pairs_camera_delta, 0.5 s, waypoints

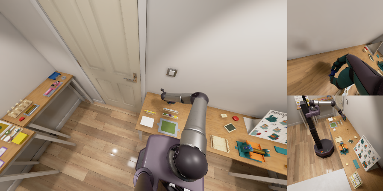R 300 78 1119, 0 55 83, 94 -28 18, 20, tips 15 30 124, 24 65 125, 6 65 125, -10 40 60, -21 40 54. Base. Camera 1824, 0 -55 -83

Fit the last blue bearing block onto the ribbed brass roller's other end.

position x=+16 y=+18 z=-102 rotation rx=+0.1 ry=+7.8 rz=+11.6 grip=-14 thumb thumb_x=+1 thumb_y=+15 thumb_z=-5 index index_x=-1 index_y=-7 index_z=-2 middle middle_x=+0 middle_y=-8 middle_z=-3 ring ring_x=+0 ring_y=+2 ring_z=-4 little little_x=+0 little_y=+1 little_z=-3 | base forward=+0 left=+0 turn_left=+0.0
